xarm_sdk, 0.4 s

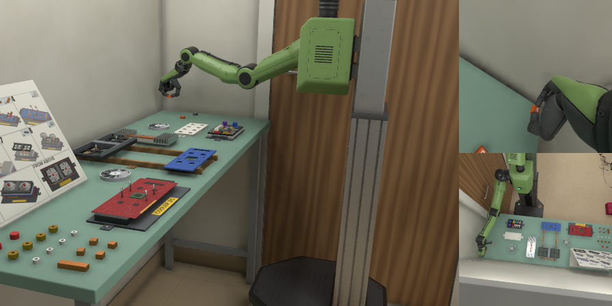R 739 -323 79, -1 -16 -99, 99 -15 2, 5, tips 18 32 107, 18 60 108, 7 45 63, -10 43 56. Base. Camera -93 1656 454, 26 -92 -28, -96 -28 3
arm.set_servo_cartesian([739.2, -323.5, 79.2, 179.0, 9.2, 81.4])
arm.set_gripper_position(49)
arm.move_thumb(17.8, 31.9, 106.7)
arm.move_index(18.0, 60.2, 107.9)
arm.move_middle(6.7, 44.6, 62.8)
arm.move_ring(-10.0, 42.6, 55.8)
base.move(0.0, 0.0, 0.0)

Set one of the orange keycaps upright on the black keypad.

arm.set_servo_cartesian([746.9, -280.9, 92.9, 178.1, 7.1, 83.6])
arm.set_gripper_position(0)
arm.move_thumb(18.0, 36.6, 103.7)
arm.move_index(19.1, 53.5, 104.5)
arm.move_middle(6.8, 44.6, 62.8)
arm.move_ring(-10.0, 42.6, 55.7)
base.move(0.1, 0.0, 0.0)
